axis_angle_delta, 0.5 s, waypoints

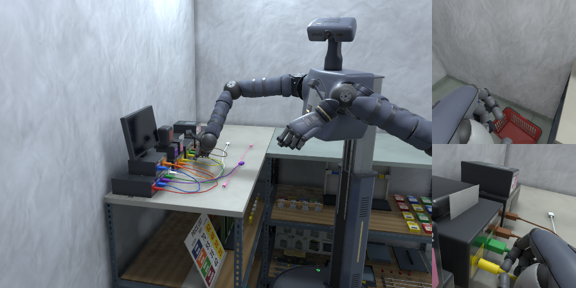R 552 -385 18, 35 -41 -84, -46 -86 23, 0, tips 18 38 105, 19 53 107, 7 43 70, -10 40 63, -21 39 56. L 399 360 289, 17 -47 -86, -94 -34 0, 15, tips 17 -26 106, 17 -69 108, 6 -43 74, -10 -40 66, -21 -40 59. Base. Camera 893 1412 636, -23 -93 -29, -97 24 0

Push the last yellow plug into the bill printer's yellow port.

right position: 1.2 -0.4 0.1; rotation: -0.14 -0.26 0.96 0.1; gripper: 0.0; thumb: 0.2 1.2 -0.6; index: 0.2 -1.2 -0.7; middle: 0.0 0.0 -0.6; ring: 0.0 0.0 -0.5; little: 0.0 0.1 -0.4
left position: 0.1 0.0 0.0; gripper: 1.5; thumb: 0.0 0.0 0.0; index: 0.0 0.0 0.0; middle: 0.0 0.0 0.0; ring: 0.0 0.0 0.0; little: 0.0 0.0 0.0
base: 0.0 0.0 0.0
